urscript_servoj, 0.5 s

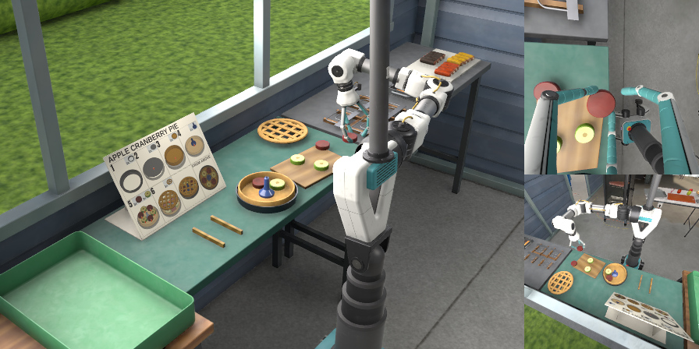R joints 102 86 -87 99 -94 113 40, 381 -522 119, -22 -14 -97, -86 50 12, 54, tips 0 -36 199, 24 14 198, -31 19 200. Torso joints 278. Base. Camera -766 1474 1355, 53 -66 -53, -78 -63 0
servoj([1.7806, 1.5054, -1.5224, 1.7199, -1.6419, 1.9737, 0.7023])
rq_move(176)
set_thumb([0.000, -0.036, 0.199])
set_index([0.024, 0.014, 0.198])
set_middle([-0.031, 0.019, 0.200])
set_torso([0.278])
set_base([0.000, 0.000, 0.0000])

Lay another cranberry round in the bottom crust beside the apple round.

servoj([1.8042, 1.3016, -1.5851, 1.8877, -1.4907, 1.9339, 1.1059])
rq_move(198)
set_thumb([0.000, -0.031, 0.198])
set_index([0.025, 0.014, 0.198])
set_middle([-0.025, 0.012, 0.198])
set_base([0.000, 0.000, -0.0001])
